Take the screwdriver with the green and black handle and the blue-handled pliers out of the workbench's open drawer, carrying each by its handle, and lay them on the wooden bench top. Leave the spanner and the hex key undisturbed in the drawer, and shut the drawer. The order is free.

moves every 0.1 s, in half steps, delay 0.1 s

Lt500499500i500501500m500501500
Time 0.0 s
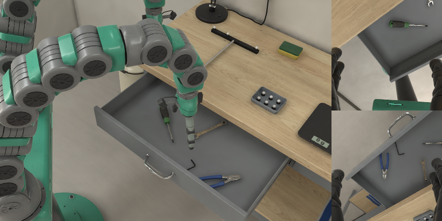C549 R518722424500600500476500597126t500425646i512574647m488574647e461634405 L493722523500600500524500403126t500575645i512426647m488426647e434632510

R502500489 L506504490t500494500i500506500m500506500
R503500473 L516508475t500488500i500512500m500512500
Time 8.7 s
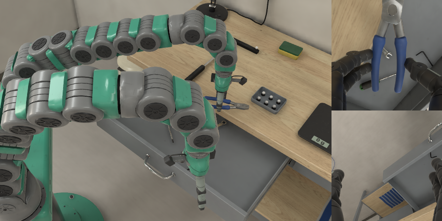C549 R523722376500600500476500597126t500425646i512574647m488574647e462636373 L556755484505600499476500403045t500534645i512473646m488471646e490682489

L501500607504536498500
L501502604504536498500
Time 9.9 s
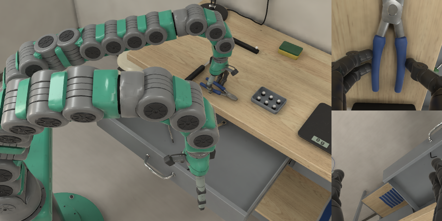C549 R523722376500600500476500597126t500425646i512574647m488574647e462636373 L557771517501600500435501424048t500536645i512472646m488470646e494695512

Lt500502500i500498500m500498500
Lt500505500i500493500m500493500
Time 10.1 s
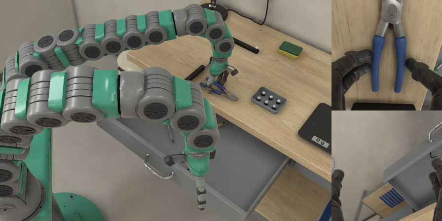C549 R523722376500600500476500597126t500425646i512574647m488574647e462636373 L557771517501600500435501424050t500537645i512470646m488468646e494695511

Lt500506500i500490500m500492500
Lt500504500i500489500m500492500
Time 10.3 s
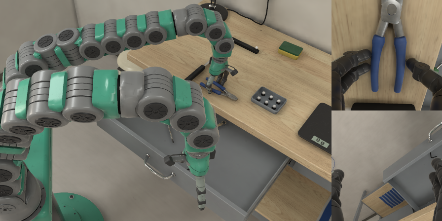C549 R523722376500600500476500597126t500425646i512574647m488574647e462636373 L557771517501600500434501424055t500539645i512468646m488466646e493695511

Li500491500m500493500
Li500493500
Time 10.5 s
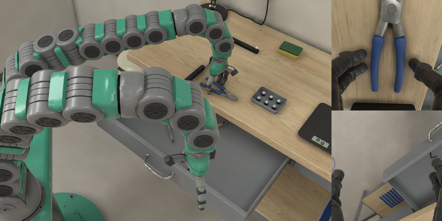C549 R523722376500600500476500597126t500425646i512574647m488574647e462636373 L556771517501600500435501424063t500542645i512462646m488462646e493695511

Lt500498501i500498501m500498501
Lt500495500i500504500m500504500
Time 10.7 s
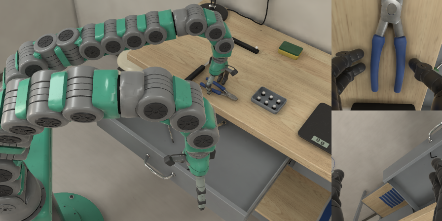C549 R523722376500600500476500597126t500425646i512574647m488574647e462636373 L556771517501600500435501424066t500542645i512458646m488459646e493695511

Lt500489499i500510500m500509500
Lt500483497i500515498m500514498
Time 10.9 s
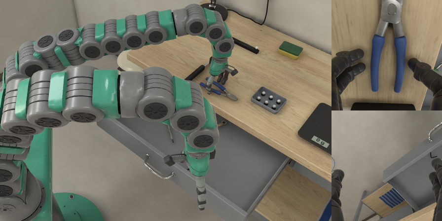C549 R523722376500600500476500597126t500425646i512574647m488574647e462636373 L557771517501600500435501424062t500540645i512460646m488461646e493695512

L501498498t500487498i500511499m500510499
L501482498501500498500t500493499m500508499
